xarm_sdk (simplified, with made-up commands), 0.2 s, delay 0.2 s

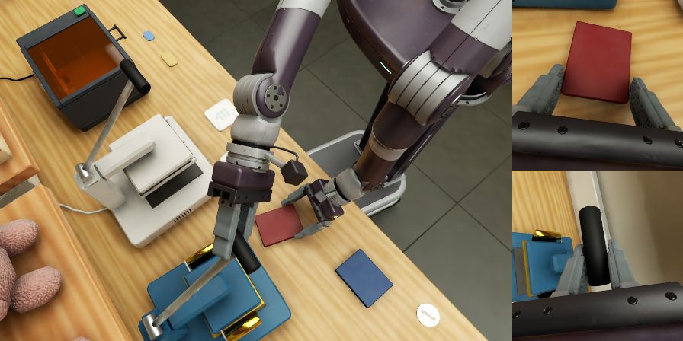R 626 326 1246, 57 68 -46, 58 7 81, 28. L 461 244 901, 76 -7 -65, -10 -100 -1, 84. Camera 608 450 1749, -12 -40 -91, -91 41 -6
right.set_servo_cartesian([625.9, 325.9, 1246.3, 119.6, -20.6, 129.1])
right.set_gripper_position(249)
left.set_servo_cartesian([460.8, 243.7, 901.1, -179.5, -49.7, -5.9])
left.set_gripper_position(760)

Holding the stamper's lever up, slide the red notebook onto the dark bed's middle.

right.set_servo_cartesian([625.7, 325.8, 1246.2, 119.7, -20.6, 129.1])
right.set_gripper_position(159)
left.set_servo_cartesian([463.6, 248.2, 918.8, -179.5, -49.6, -5.4])
left.set_gripper_position(678)
